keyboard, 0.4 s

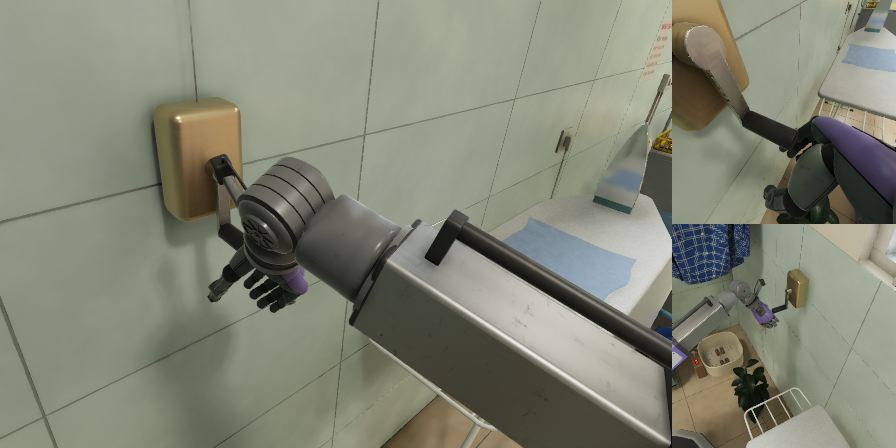R -104 361 459, -63 77 10, 55 35 76, 50, tips 15 15 122, 21 80 123, 4 80 123, -12 81 120, -28 82 106. Camera 1458, 3 49 87, 100 -7 0

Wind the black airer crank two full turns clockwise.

> a22 w25
